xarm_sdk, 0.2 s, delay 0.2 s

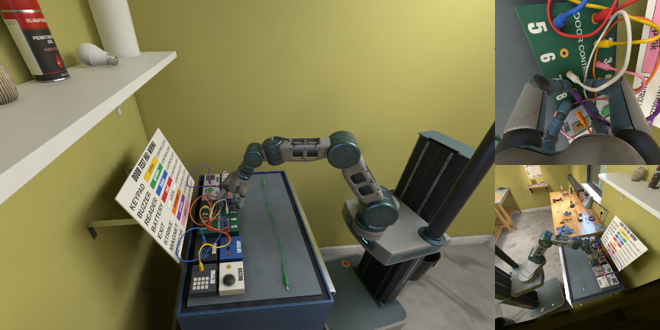R 696 -138 1028, 40 -16 -90, 35 -89 31, 41, tips 0 -28 157, 30 0 157, 0 32 159, -28 0 157. Base. Camera 771 561 1676, -19 -81 -55, -97 23 -1
arm.set_servo_cartesian([696.4, -138.2, 1027.8, 161.3, -17.3, 27.3])
arm.set_gripper_position(217)
arm.move_thumb(0.0, -27.6, 156.8)
arm.move_index(29.5, 0.0, 157.1)
arm.move_middle(0.0, 32.4, 158.7)
arm.move_ring(-28.5, 0.0, 156.6)
base.move(0.0, 0.0, 0.0)

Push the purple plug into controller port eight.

arm.set_servo_cartesian([686.2, -134.7, 1048.0, 161.2, -17.9, 27.3])
arm.set_gripper_position(248)
arm.move_thumb(0.0, -32.3, 158.4)
arm.move_index(30.0, 0.0, 157.3)
arm.move_middle(0.0, 33.9, 159.2)
arm.move_ring(-30.7, 0.0, 157.5)
